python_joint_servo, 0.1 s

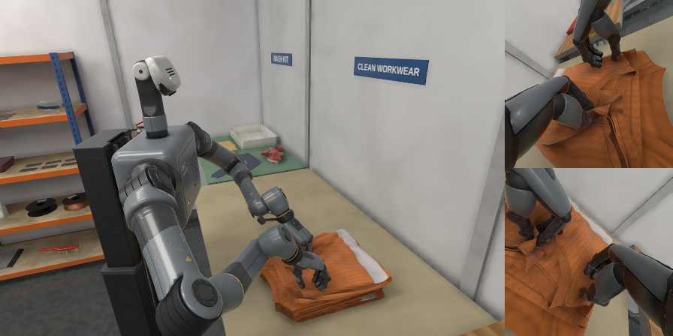R joints 35 64 -74 127 14 -57 73, 474 -111 98, 1 0 -100, 96 29 1, 26, tips 17 25 123, 25 68 124, 6 68 124, -14 68 121. L joints 28 47 -66 122 19 -58 46, 456 24 86, -1 -1 -100, -81 59 0, 0, tips 16 -36 125, 24 -53 126, 6 -54 126, -13 -48 121. Torso joints 733. Base. Camera 358 -856 791, -4 92 -38, 100 2 -6
right.servo_j([0.614, 1.116, -1.289, 2.210, 0.236, -0.997, 1.268])
right.gripper.move(0.026)
right.move_thumb(0.017, 0.025, 0.123)
right.move_index(0.025, 0.068, 0.124)
right.move_middle(0.006, 0.068, 0.124)
right.move_ring(-0.014, 0.068, 0.121)
left.servo_j([0.490, 0.826, -1.145, 2.123, 0.328, -1.012, 0.796])
left.gripper.move(0.000)
left.move_thumb(0.016, -0.036, 0.125)
left.move_index(0.024, -0.053, 0.126)
left.move_middle(0.006, -0.054, 0.126)
left.move_ring(-0.013, -0.048, 0.121)
torso.move(0.733)
base.move(0.000, 0.000, 0.000)

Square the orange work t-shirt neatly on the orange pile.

right.servo_j([0.611, 1.113, -1.290, 2.204, 0.231, -0.993, 1.268])
right.move_index(0.025, 0.067, 0.125)
right.move_ring(-0.015, 0.068, 0.121)
left.move_thumb(0.018, -0.054, 0.119)
left.move_index(0.023, -0.042, 0.121)
left.move_middle(0.006, -0.048, 0.123)
left.move_ring(-0.012, -0.047, 0.121)
